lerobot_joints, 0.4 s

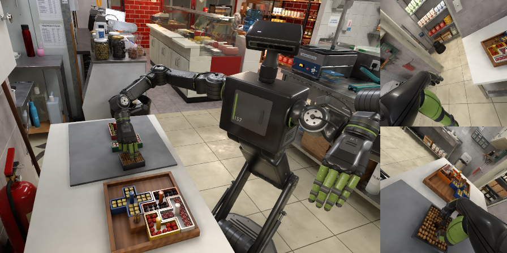R joints 78 80 -90 98 120 -58 -64, 415 -349 60, 0 0 -100, 34 94 0, 29, tips 15 24 124, 24 69 125, 7 69 126, -10 41 66, -21 39 59. L joints 32 85 11 128 90 -99 37, 344 362 305, 0 0 -100, -100 0 0, 96, tips 15 12 123, 21 -106 124, 4 -106 125, -13 -107 122, -28 -104 102. Torso joints 393. Base. Camera 909 440 684, -65 -60 -46, -70 71 7
{"right_j1.pos": 78.2, "right_j2.pos": 79.6, "right_j3.pos": -90.3, "right_j4.pos": 98.1, "right_j5.pos": 120.0, "right_j6.pos": -58.1, "right_j7.pos": -64.2, "right_grip.pos": 31, "right_thumb_x.pos": 15.0, "right_thumb_y.pos": 24.5, "right_thumb_z.pos": 124.5, "right_index_x.pos": 24.1, "right_index_y.pos": 68.8, "right_index_z.pos": 125.4, "right_middle_x.pos": 6.6, "right_middle_y.pos": 69.1, "right_middle_z.pos": 125.6, "right_ring_x.pos": -10.0, "right_ring_y.pos": 40.7, "right_ring_z.pos": 66.0, "right_little_x.pos": -21.5, "right_little_y.pos": 38.8, "right_little_z.pos": 59.5, "left_j1.pos": 32.2, "left_j2.pos": 84.6, "left_j3.pos": 11.5, "left_j4.pos": 127.8, "left_j5.pos": 89.9, "left_j6.pos": -98.5, "left_j7.pos": 37.0, "left_grip.pos": 100, "left_thumb_x.pos": 15.0, "left_thumb_y.pos": 12.0, "left_thumb_z.pos": 123.1, "left_index_x.pos": 21.1, "left_index_y.pos": -105.6, "left_index_z.pos": 124.2, "left_middle_x.pos": 4.0, "left_middle_y.pos": -106.2, "left_middle_z.pos": 125.3, "left_ring_x.pos": -12.6, "left_ring_y.pos": -106.9, "left_ring_z.pos": 121.5, "left_little_x.pos": -28.2, "left_little_y.pos": -104.4, "left_little_z.pos": 102.2, "t1.pos": 392.7, "forward.pos": 0.0, "left.pos": 0.0, "turn_left.pos": 0.0}

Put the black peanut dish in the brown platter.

{"right_j1.pos": 78.3, "right_j2.pos": 79.6, "right_j3.pos": -90.3, "right_j4.pos": 98.2, "right_j5.pos": 119.9, "right_j6.pos": -58.1, "right_j7.pos": -64.2, "right_grip.pos": 18, "right_thumb_x.pos": 15.0, "right_thumb_y.pos": 31.0, "right_thumb_z.pos": 124.5, "right_index_x.pos": 24.1, "right_index_y.pos": 61.7, "right_index_z.pos": 125.5, "right_middle_x.pos": 6.6, "right_middle_y.pos": 61.7, "right_middle_z.pos": 125.7, "right_ring_x.pos": -10.1, "right_ring_y.pos": 40.7, "right_ring_z.pos": 66.2, "right_little_x.pos": -20.7, "right_little_y.pos": 39.1, "right_little_z.pos": 59.4, "left_j1.pos": 32.2, "left_j2.pos": 84.6, "left_j3.pos": 11.5, "left_j4.pos": 127.8, "left_j5.pos": 89.9, "left_j6.pos": -98.5, "left_j7.pos": 37.0, "left_grip.pos": 100, "left_thumb_x.pos": 15.0, "left_thumb_y.pos": 12.0, "left_thumb_z.pos": 123.1, "left_index_x.pos": 21.1, "left_index_y.pos": -105.6, "left_index_z.pos": 124.2, "left_middle_x.pos": 4.0, "left_middle_y.pos": -106.2, "left_middle_z.pos": 125.3, "left_ring_x.pos": -12.6, "left_ring_y.pos": -106.9, "left_ring_z.pos": 121.5, "left_little_x.pos": -28.2, "left_little_y.pos": -104.3, "left_little_z.pos": 102.2, "t1.pos": 392.7, "forward.pos": -0.1, "left.pos": 0.1, "turn_left.pos": 0.0}
